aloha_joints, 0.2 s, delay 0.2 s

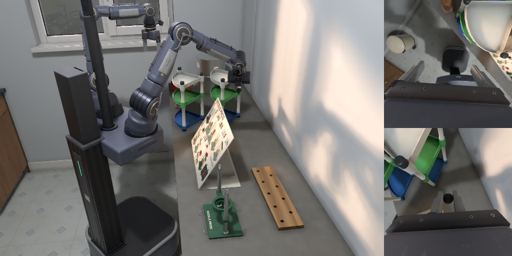R joints -12 33 -48 84 43 53 -83, 575 -346 294, 43 27 -86, 53 -85 0, 22. L joints -22 12 0 87 -19 89 24, 415 162 444, 0 0 -100, 0 -100 0, 110. Torso joints 584. Base. Camera -700 -1262 936, 61 62 -49, 70 -72 -3
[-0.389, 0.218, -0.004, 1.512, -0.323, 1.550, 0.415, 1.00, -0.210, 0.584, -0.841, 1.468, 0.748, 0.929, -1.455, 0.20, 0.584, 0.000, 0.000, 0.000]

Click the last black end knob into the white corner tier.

[-0.389, 0.217, -0.004, 1.513, -0.323, 1.549, 0.414, 1.00, -0.382, 0.690, -0.874, 1.300, 0.704, 0.944, -1.143, 0.00, 0.584, 0.000, 0.000, 0.000]
